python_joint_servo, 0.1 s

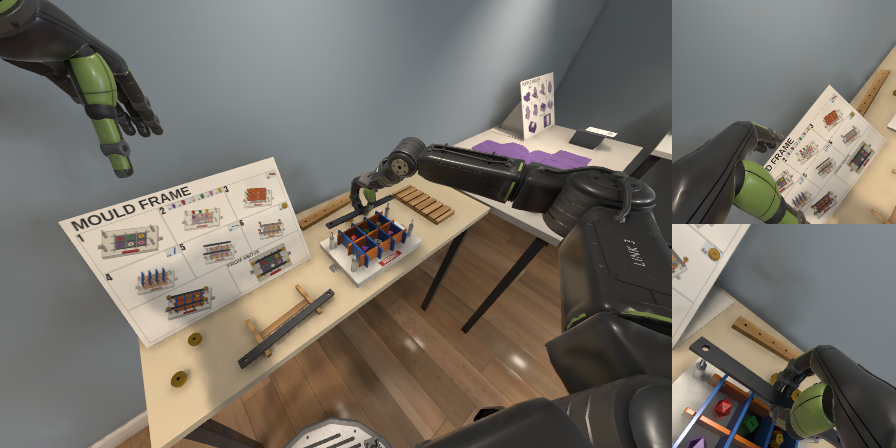R joints 92 53 -95 89 79 -52 21, 587 -254 120, -1 0 -100, 94 34 -1, 13, tips 15 32 124, 24 60 125, 7 60 125, -10 43 56, -22 42 51. L joints 124 36 -76 101 90 -102 64, 443 126 425, 0 0 -100, -100 0 0, 96, tips 15 12 123, 21 -106 124, 4 -106 125, -13 -107 122, -28 -104 102. Torso joints 354. Base. Camera 102 -26 549, 70 -21 -68, -29 -96 0
right.servo_j([1.600, 0.920, -1.657, 1.559, 1.371, -0.907, 0.375])
right.gripper.move(0.013)
right.move_thumb(0.015, 0.032, 0.124)
right.move_index(0.024, 0.060, 0.125)
right.move_middle(0.007, 0.060, 0.125)
right.move_ring(-0.010, 0.043, 0.056)
right.move_little(-0.022, 0.042, 0.051)
left.servo_j([2.167, 0.632, -1.335, 1.757, 1.569, -1.781, 1.120])
left.gripper.move(0.096)
left.move_thumb(0.015, 0.012, 0.123)
left.move_index(0.021, -0.106, 0.124)
left.move_middle(0.004, -0.106, 0.125)
left.move_ring(-0.013, -0.107, 0.122)
left.move_little(-0.028, -0.104, 0.102)
torso.move(0.354)
base.move(0.000, 0.000, 0.000)

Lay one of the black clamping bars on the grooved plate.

right.servo_j([1.583, 0.920, -1.674, 1.551, 1.357, -0.876, 0.381])
right.gripper.move(0.000)
right.move_thumb(0.017, 0.052, 0.116)
right.move_index(0.022, 0.050, 0.122)
right.move_middle(0.006, 0.050, 0.120)
left.servo_j([2.169, 0.632, -1.334, 1.754, 1.570, -1.783, 1.119])
torso.move(0.353)
